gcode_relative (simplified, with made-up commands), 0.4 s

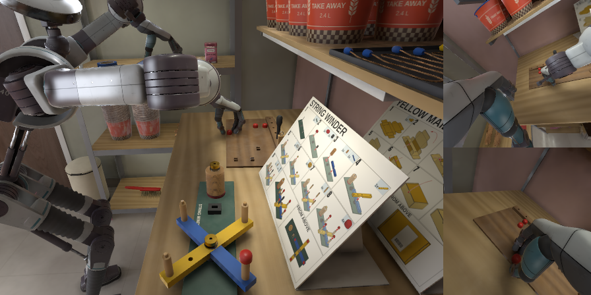R 721 -169 928, 1 0 -100, 100 -9 1, 33, tips 21 31 153, 34 84 154, 9 84 154. L 508 15 1203, 0 0 -100, -100 0 0, 119, tips 21 14 152, 30 -130 154, 6 -130 154. Camera 270 -1134 1406, 35 81 -47, 91 -41 -2

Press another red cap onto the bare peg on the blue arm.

T1 G91 G1 X0.0 Y0.0 Z0.0 A0.0 B0.0 C0.0 S23.7
T1 M100 (thumb) -0.1 4.8 0.1
T1 M100 (index) -0.1 -4.4 -0.1
T1 M100 (middle) 0.7 -6.7 -0.1
